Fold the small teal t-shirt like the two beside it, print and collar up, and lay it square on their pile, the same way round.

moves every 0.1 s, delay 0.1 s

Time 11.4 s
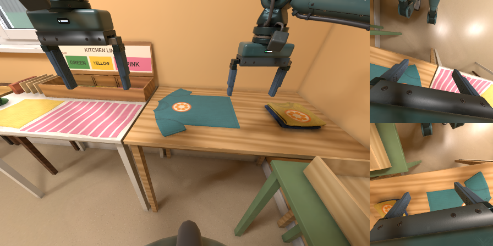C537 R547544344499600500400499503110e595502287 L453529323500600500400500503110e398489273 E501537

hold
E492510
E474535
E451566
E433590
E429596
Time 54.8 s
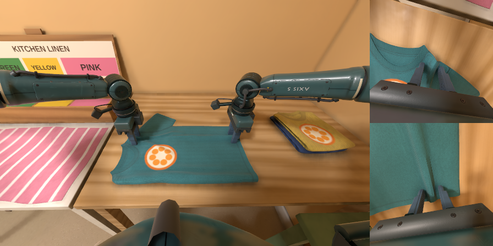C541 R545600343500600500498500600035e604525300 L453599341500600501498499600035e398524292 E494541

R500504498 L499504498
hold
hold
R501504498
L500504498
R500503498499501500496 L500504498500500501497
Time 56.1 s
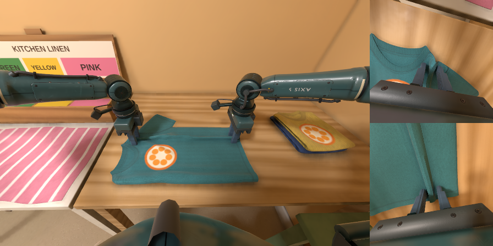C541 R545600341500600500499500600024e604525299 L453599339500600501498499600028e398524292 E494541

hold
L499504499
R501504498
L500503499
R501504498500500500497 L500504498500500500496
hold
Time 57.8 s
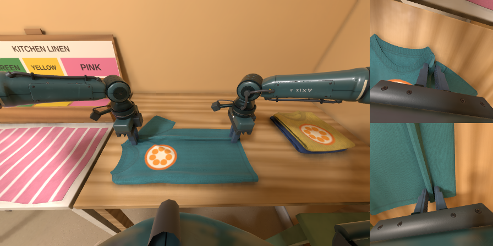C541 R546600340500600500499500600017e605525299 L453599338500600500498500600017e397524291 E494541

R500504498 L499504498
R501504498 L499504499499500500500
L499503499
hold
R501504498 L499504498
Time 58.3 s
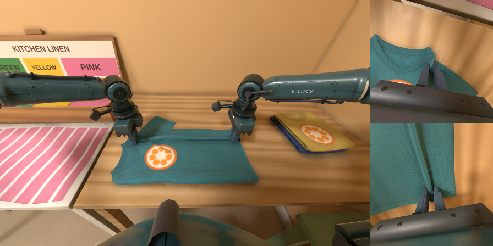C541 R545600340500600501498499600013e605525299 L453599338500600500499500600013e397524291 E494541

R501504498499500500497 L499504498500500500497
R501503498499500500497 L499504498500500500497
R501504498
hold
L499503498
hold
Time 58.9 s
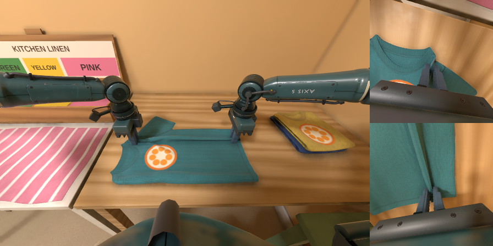C541 R545600340499600501498499600011e605525299 L453599338501600501499499600011e396524291 E494541

R501504497499500499495 L499504498499500501495
R501504497499500499495 L500504497499500501495
R500504498
hold
hold
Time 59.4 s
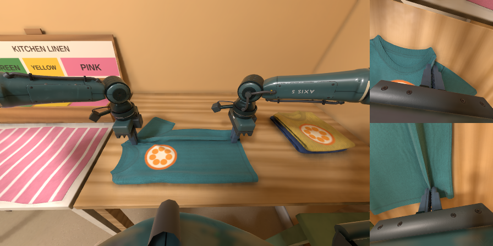C541 R545600339500600500498500600004e605525299 L453599337500600501499499600004e397523291 E494541

hold
L499503499
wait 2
R501502498 L499501498499500500500
R501500498498500500500 L499499498
R501497498 L500496499498500500500
R500493498498500500500 L500493499498500500500
R500490498498500500500 L500490498498500500500
R500489498498500500500 L499488497497500500500
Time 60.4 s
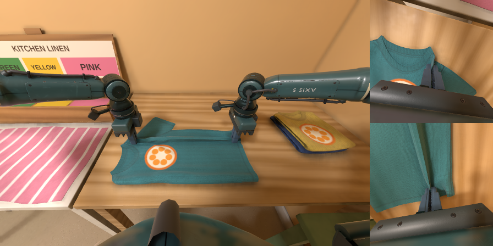C541 R546599338500600498498502600004e606524298 L453597336500600498499502600004e396523290 E494541

R501488497497500500500 L499487498497500500500
R501488496496500500500 L500486497497500500500
R500487495496500500500 L500485495497500500500
R500487494497500500500 L500485494496500500500
R500487492497500500500 L500485493496500500500
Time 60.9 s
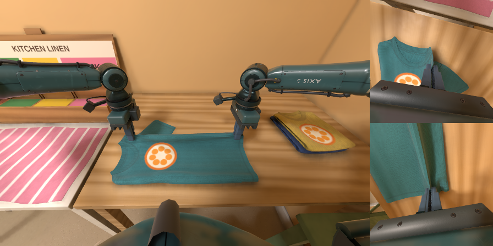C541 R546591336500600492498508600004e606522297 L453589334500600492499508600004e396520290 E494541

R501487491496500500500 L500485491496500500500
R501488490496500500500 L500486490497500500500e499491496
R500488490497500499500 L500486489497500500500
R500488489497500499500 L500486489496500500500
R500489488496500500500 L500486489496500500500
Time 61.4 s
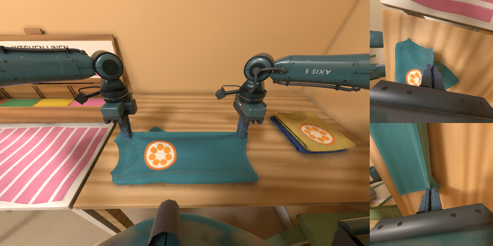C541 R546584331500599486499514599004e607520296 L453581329500599486498514599004e396516288 E494541

R501490488496500500500 L501487488497500500500
R501490488496500500500 L501487487497500500500
R500490488497500500500 L500487488496500500500
R500491487497500500500 L500488488496500500500
R500492488497500500500e502495496 L500489488497500500500
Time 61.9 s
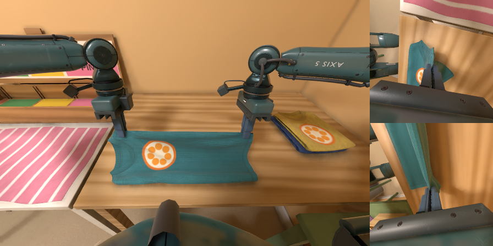C541 R546578324500598480499520598004e608518294 L453573322500598479498521598004e394514285 E494541

R501492488496500500500e501494496 L500489487497500500500
R501492487 L500489487497500500500
R501492486497500500500 L500489487497500500500e498493495
R500492486497500500500 L500490487497500500500
R500493486497500499500 L500490486497500500500
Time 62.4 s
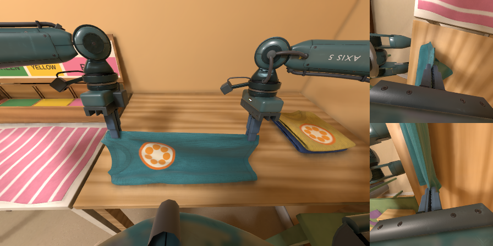C541 R546574317500597474499526597004e610516291 L453567315500597474498526597004e393511283 E494541

R501493486497500499500 L500490485497500500500
R501493485497500500500 L501490485497500500500
R500494485497500500500 L501491485497500500500
R500495485497499500500 L500492485497500500500
R501495487497500500500 L500493487497500500500
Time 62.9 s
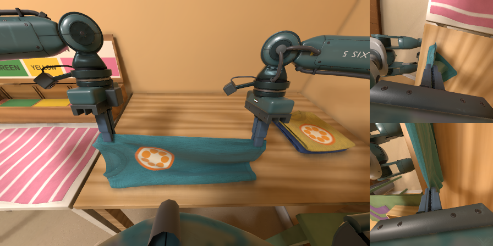C541 R546570309500595469499531595004e612516289 L453562307500595469498531595004e391510280 E494541

R501496488498500500500 L500494489497500500500
R500497490498500500500 L500495490
R500497492 L500496491498500500500e498496495
R500498494 L500497493
R501499495499500500500 L500498495
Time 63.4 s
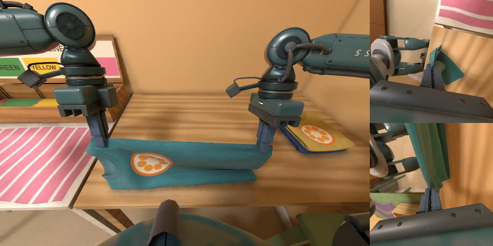C541 R546568304500594466498534594004e613516288 L453559302501594466498534594004e390508278 E494541

hold
R500500499
hold
L500500500
hold
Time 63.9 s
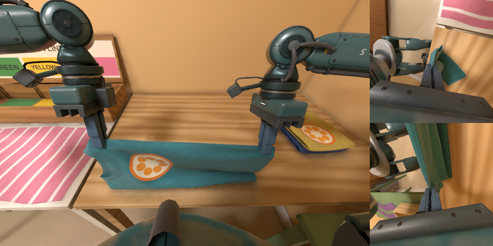C541 R546568302500594465498535594004e613516287 L453559300501594465498535594004e390508278 E494541

hold
hold
hold
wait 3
R500500501499500500500 L500501501499500500500
R500501503498500500500 L500503502498500500500
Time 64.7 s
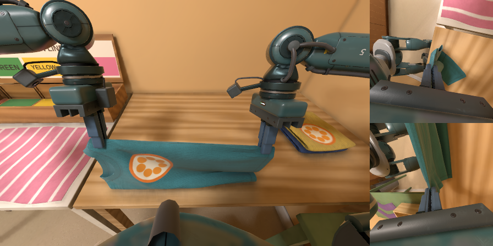C541 R546568302500594465498535594004e613516287 L453559301501594465498535594004e390508278 E494541

R500502505497500499500 L500504504497500500500
R499503506496500499500 L500505505496500500500
R499504508495500500500 L500507506494501500500
R499504509494500500500 L500508507494501499500
R500505509494500500500 L500509508494500499500
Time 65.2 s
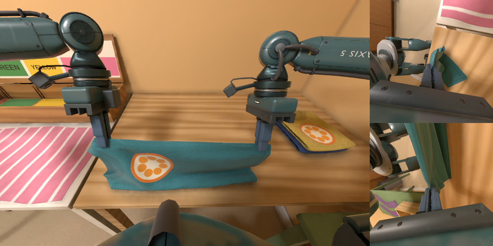C541 R546570306501590457499543590004e610517291 L453562303501590457499543590004e392511282 E494541

R499506509495500500500e492499508 L500509508495500500500
R499507510496500500500 L500510508496500500500
R500507510496500500500 L500511509496500500500
R500507509496500500500 L500511509496500500500
R500508509496500500500 L500510509496500500500
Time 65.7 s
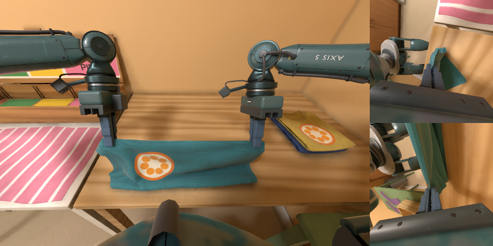C541 R546573311501586449499551586004e606518295 L453568308501586449499551586004e395515287 E494541

R500508509496500499500 L499510508496500500500
R500508509497500499500 L500511508496500500500
R500508508497500500500 L500511509497500500500
R500508508497500500500 L500511509497500500500e508504507
R500508508497500500500 L499510509497500500500
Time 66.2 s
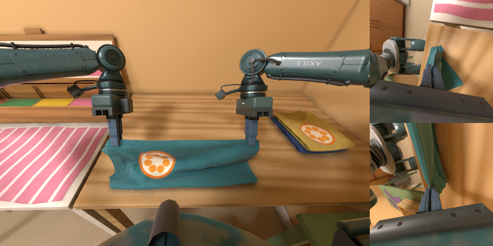C541 R546578316501583444499556583004e602520300 L453574313501583444499556583004e399519291 E494541

R500508509497500500500 L499510509497500500500
R500508508497500500500 L500511508
R499509508 L500511508498500500500
R500509508498500500500 L500511509497500500500
R500509508497500500500 L500511509497500500500
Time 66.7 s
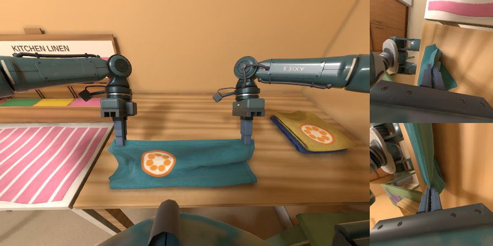C541 R546583320501580440499560580004e599523303 L453579318501580439499561580004e403523295 E494541

R500508507497500500500 L500511508498500500500
R500507506498500500500 L500509507498500500500
R500507505498500500500 L500508506498500500500
R500506504 L500507506
R500504503499500500500 L500505504499500500500
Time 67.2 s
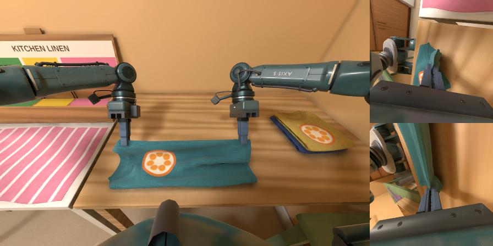C541 R546587324501577436499564577004e596526306 L453584322501577437499563577004e407527298 E494541

R500502502 L500503503
R500501502
hold
hold
hold
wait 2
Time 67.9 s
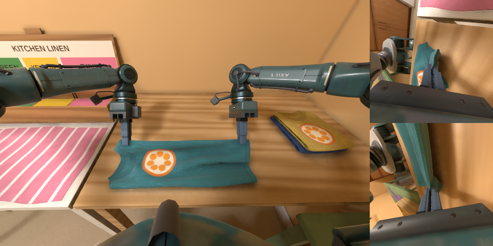C541 R546587324501577436499564577004e595527306 L453585322501577436499564577004e408528298 E494541

hold
R500501501499500500500 L499501501499500500500
R500502502 L499502503
R500504504499500500500 L500504505
R500505506499500500500 L500505506499500501500
R500506508499500500500 L499506508
R500506509499500500500 L499506509498500500500
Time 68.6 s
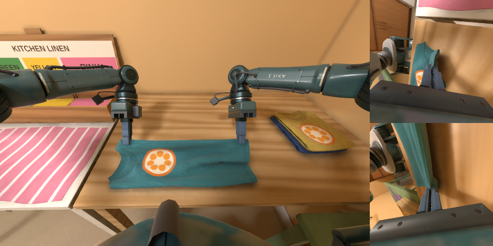C541 R546589326501576435499565576004e593529308 L453587325501576435499565576004e411530300 E494541

R499506509498500500500 L499506509
R499506509 L499506509499500500500
R500505509499500500500 L500506509
R500504509499500500500 L500505509499500501500e512503504
R500505510 L499505509e513502505
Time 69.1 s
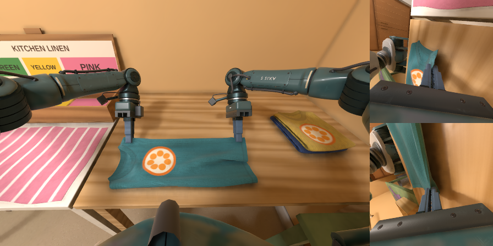C541 R546592331501574433499567574004e588531311 L453590330501574433499567574004e416533303 E494541

R500505510 L499505510
R500505511 L500505510
R500505511 L500505510
R500504510 L500505509
R499503509 L500504508
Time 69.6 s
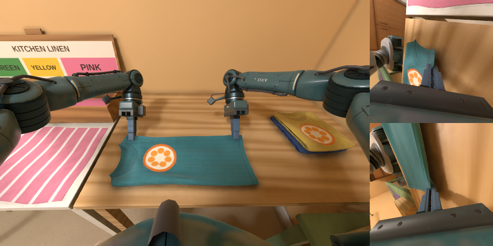C541 R546595337501574433499567574004e583534313 L452593335501574433498567574004e423537305 E494541

R500503507 L499503506
R500502505 L500502504
R500501503 L500501502
hold
hold
